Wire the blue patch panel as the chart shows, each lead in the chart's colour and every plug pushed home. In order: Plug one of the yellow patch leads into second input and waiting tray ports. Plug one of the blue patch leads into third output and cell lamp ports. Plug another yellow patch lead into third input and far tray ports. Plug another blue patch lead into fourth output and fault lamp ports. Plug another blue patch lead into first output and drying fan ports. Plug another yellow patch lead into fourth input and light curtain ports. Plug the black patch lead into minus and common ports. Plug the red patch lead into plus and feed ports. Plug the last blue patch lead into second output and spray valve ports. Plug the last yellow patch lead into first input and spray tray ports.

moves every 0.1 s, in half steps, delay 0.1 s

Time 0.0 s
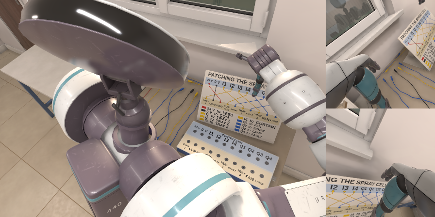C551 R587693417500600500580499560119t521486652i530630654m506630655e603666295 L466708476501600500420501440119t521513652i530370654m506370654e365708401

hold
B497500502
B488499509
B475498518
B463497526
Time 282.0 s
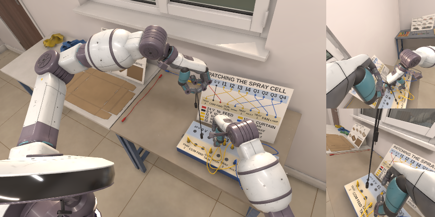C551 R527728378475597501505500600020t524530633i525586635m509555593e568720249 L509662387506597477403500475000t524451634i528435636m509445585e371638416

hold
hold
hold
hold
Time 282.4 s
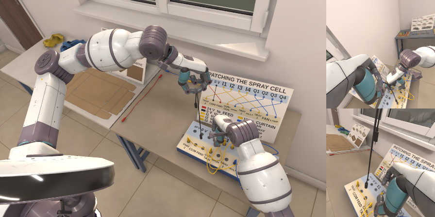C551 R527728378475597501505500600020t524530633i525586635m509555593e568720249 L509662387506597477403500475000t524451634i528435636m509445585e371638416

hold
hold
hold
hold
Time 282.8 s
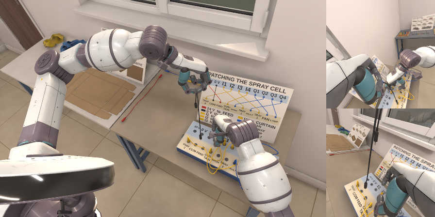C551 R527728378475597501505500600020t524530633i525586635m509555593e568720249 L509662387506597477403500475000t524451634i528435636m509445585e371638416

hold
hold
R495502504
R489504509
R479504512
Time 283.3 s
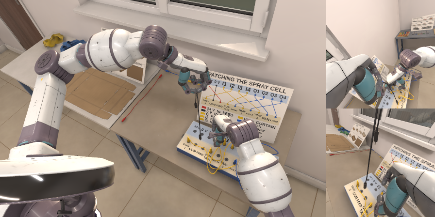C551 R527728378475597501505500600020t524530633i525586635m509555593e568720250 L509662387506597477403500475000t524451634i528435636m509445585e371638416

R472504512
R467504511
R467504508
R475502504
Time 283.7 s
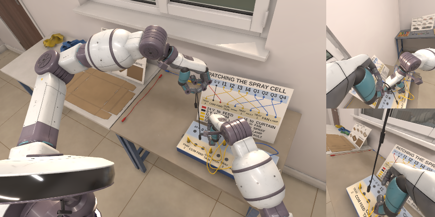C551 R521729380475597501505501600020t524530633i525586635m509555593e566722254 L509662387506597477403500475000t524451634i528435636m509445585e371638416

R484500501
hold
R497500500
hold
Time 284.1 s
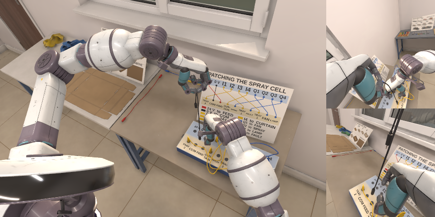C551 R517729381475597501505500600020t524530633i525586635m509555593e565724255 L509662387506597477403500475000t524451634i528435636m509445585e371638416

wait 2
R494500498t500503500i500497500
R487500498t500505500i500495500
R477500498
R471498499i500496501
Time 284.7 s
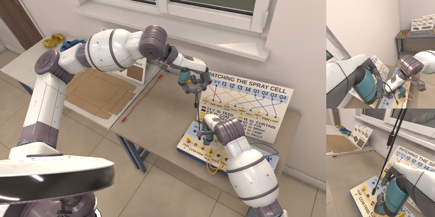C551 R516729381475597501505500600016t524533633i526584635m509555593e565724256 L509662387506597477403500475000t524451634i528435636m509445585e371638416

R474498501i500496501
R482500501t500501500i501495500
Rt500502500i501494500
Rt500503500i501494500
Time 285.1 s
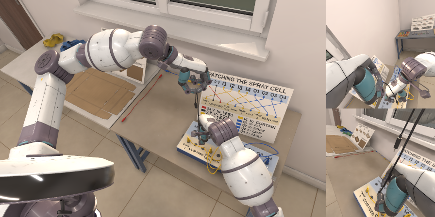C551 R511729381475597501505500600010t524536633i526578636m509555593e563725258 L509662387506597477403500475000t524451634i528435636m509445585e371638416

Rt500503500i500495500
Rt500503500i500494500
Rt500504500i501495500
Rt500504500i501494500
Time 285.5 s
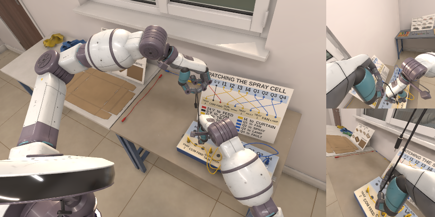C551 R511729381475597501505500600002t524540634i527570636m509555593e563725258 L509662387506597477403500475000t524451634i528435636m509445585e371638416

Rt500505500
Rt500505500i500497500
Rt500505500i500495499
Rt500505499
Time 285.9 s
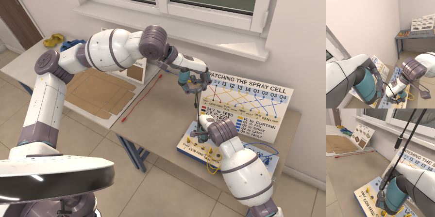C551 R511729381475597501505500600000t524544634i528566636m509555593e563725258 L509662387506597477403500475000t524451634i528435636m509445585e371638416

Rt500502499i500499499
Rt500504498i501497498
R501498498t500506497i501495496m500500496 L499500502
R506490495i501494496 L495502504
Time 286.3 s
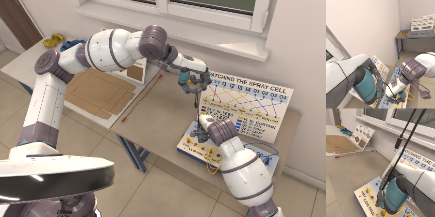C551 R511729381475597501505500600000t524545634i528566636m509555593e563725258 L509662387506597477403500475000t524451634i528435636m509445585e371638416

R514480491m500500496 L487506508
R526464484m500500496 L473512513
R534450480m500500496 L463518520
R534432480m500500496 L457524525500498500500
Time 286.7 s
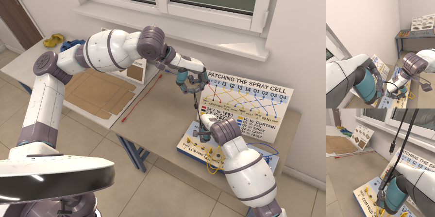C551 R514725379475597501505500600000t524545634i528566636m509555587e565723256 L506663389506597477403500475000t524451634i528435636m509445585e368640416

R532418484 L453530527e443516493
R525406493m500500496 L458538524500494500500
R517400500 L468544516500490500500
R511400505m500500496 L481554509499486502500
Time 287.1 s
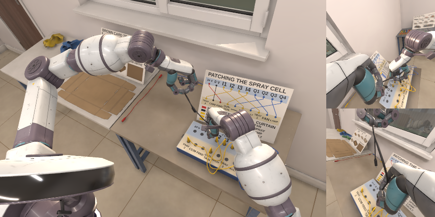C551 R521708375475597502505500600000t524545634i528566636m509555583e571714257 L497669394507597477404500472000t524451634i528435636m509445585e357644415

R510398507 L492558504500482500500
R508398506 L500558500500482500500
R508398506 L501550498500484500500e496512499
R505398506 L502536497500488500500e496502499
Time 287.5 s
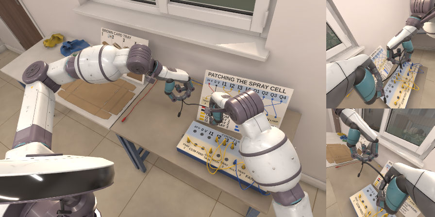C551 R523686376475597501505500600000t524545634i528566636m509555579e574704268 L495681396510597477408500461000t524451634i528435636m509445585e352649414

R500398507 L501522498501492498500e498502499
R494398508 L501510498503496500500e497504500
R490404510 L498506499
R489410512e512416534 L500498500500500500500
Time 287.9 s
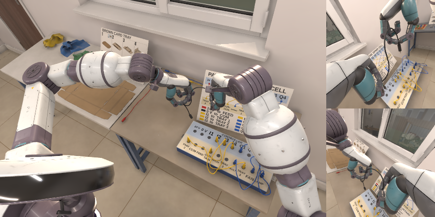C551 R523664378475597501505500600000t524545634i528566636m509555579e576691279 L495687395511597478411500455000t524451634i528435636m509445585e352650414

R486426509e514418518
R491444506
R493464502
R498486503
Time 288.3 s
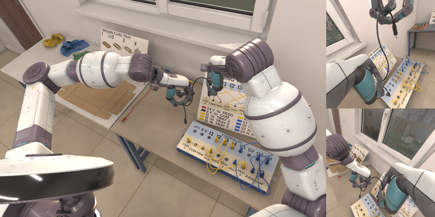C551 R520647380476597501505500600000t524545634i528566636m509555579e577675286 L495687395511597478411500455000t524451634i528435636m509445585e352650414

hold
hold
hold
hold
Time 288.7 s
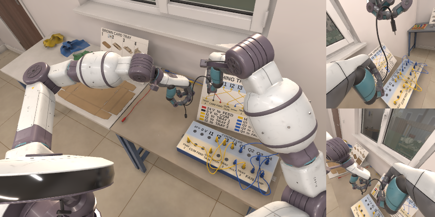C551 R520646380475597501505500600000t524545634i528566636m509555579e577675286 L495687395511597478411500455000t524451634i528435636m509445585e352650414

hold
hold
R500500500
Lt500497498i500502499
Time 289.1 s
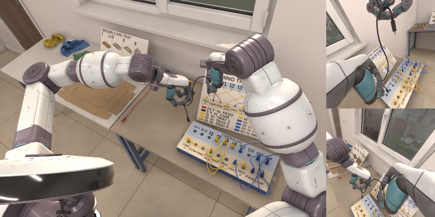C551 R520646380475597501505500600000t524545634i528566636m509555579e577675286 L495687395511597478411500455000t524451634i528435636m509445585e352650414

Lt500502499i500497500m500500502
Lt500511499i498487500m500500503
Lt500518500i498481500m500498504
Lt500516501i498484499m500500503
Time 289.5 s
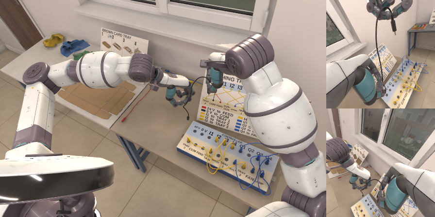C551 R520646380475597501505500600000t524545634i528566636m509555579e577675286 L495687395511597478411500455000t524454633i527430636m509445587e352650414

Lm500501505
Lt500503500
Lt500501499i500499500
L500502500t500500499
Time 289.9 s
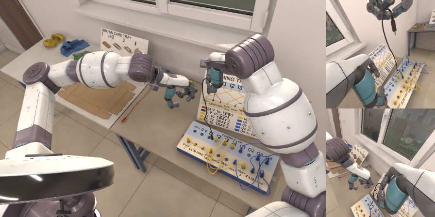C551 R520646380475597501505500600000t524545634i528566636m509555579e577675286 L495687395511597478411500455019t524470634i525415635m509446593e352650414

hold
L500502500
L500504500
L502510501
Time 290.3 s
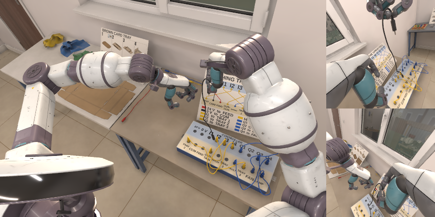C551 R520646380475597501505500600000t524545634i528566636m509555579e577675286 L495687395511597478411500455019t524469633i525414635m509446593e352650414

L506524505
L510540507
L515562511
L519576511e515532503
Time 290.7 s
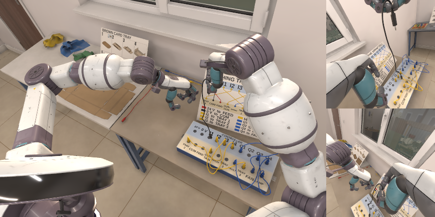C551 R520646380475597501505500600000t524545634i528566636m509555579e577675286 L496692396511597478411500455019t524469633i525414635m509446593e353652414

L523582509e515534503
L524582505e518534503
L522580496
L519580491
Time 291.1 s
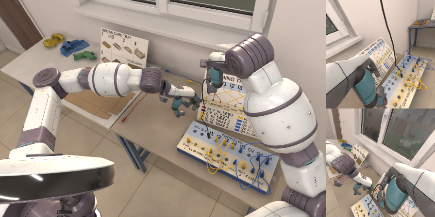C551 R520645380475597501505500600000t524545634i528566636m509555579e577675287 L501709398511597478411500455019t524469633i525414635m509446593e357660415

L517568490
L514558491
L510540493
L506526495e507508500
